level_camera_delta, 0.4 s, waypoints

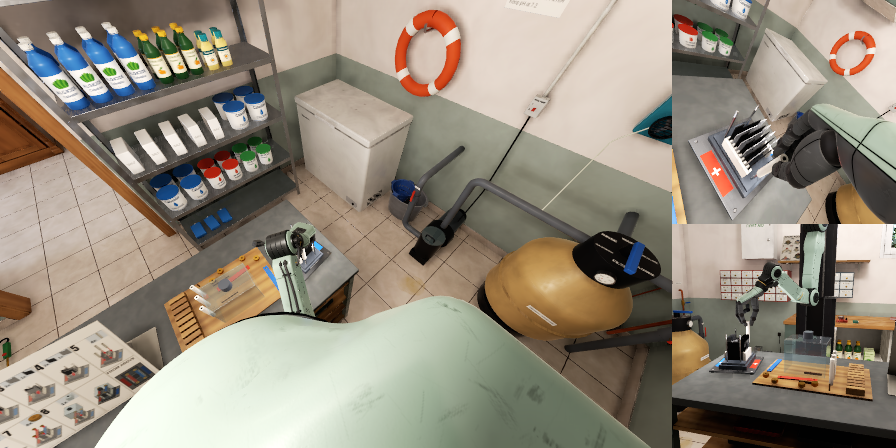R -131 754 426, 0 100 0, 28 0 96, 5, tips 20 42 149, 31 67 150, 9 66 151, -14 51 68. Base. Camera 940, 0 82 58, 100 0 0

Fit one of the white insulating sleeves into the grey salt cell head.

R499535499500524500495t500509497i499496499m499495498r500500500 B500500500
